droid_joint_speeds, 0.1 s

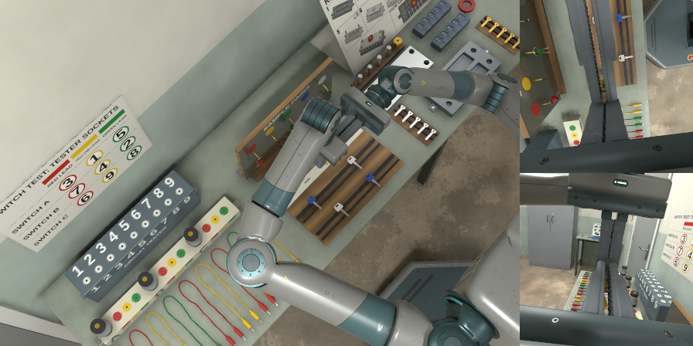R joints 48 30 -41 109 -67 45 136, 568 52 355, 0 100 0, 100 0 0, 6. L joints 99 25 -80 102 100 -102 -12, 569 78 322, 0 1 -100, -100 0 0, 1. Torso joints 748. Base. Camera 185 508 1813, 30 -19 -94, -71 -70 -8

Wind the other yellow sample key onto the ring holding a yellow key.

[0.00, 0.00, 0.00, 0.00, 0.00, 0.00, 0.00, 1.00, 0.00, 0.00, 0.00, 0.00, 0.00, 0.00, 0.00, 1.00, 0.000, 0.000, 0.000, 0.00]
